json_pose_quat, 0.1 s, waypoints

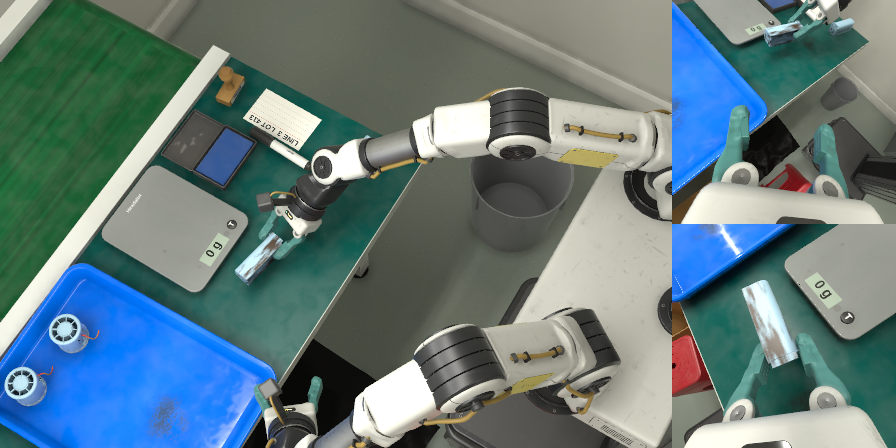R 577 196 62, 29 63 -72, 93 -37 6, 26. L 402 410 134, 52 -60 -61, -77 -63 -4, 72. Camera 76 642 1642, 25 -31 -92, -85 -53 -5
{"right": {"position": [0.577, 0.196, 0.062], "rotation": [0.189, -0.761, -0.530, -0.324], "gripper": 0.026}, "left": {"position": [0.402, 0.410, 0.134], "rotation": [0.173, 0.808, -0.392, 0.406], "gripper": 0.072}}

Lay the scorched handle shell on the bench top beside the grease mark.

{"right": {"position": [0.567, 0.124, 0.055], "rotation": [0.212, -0.721, -0.583, -0.309], "gripper": 0.022}, "left": {"rotation": [0.172, 0.808, -0.392, 0.406]}}
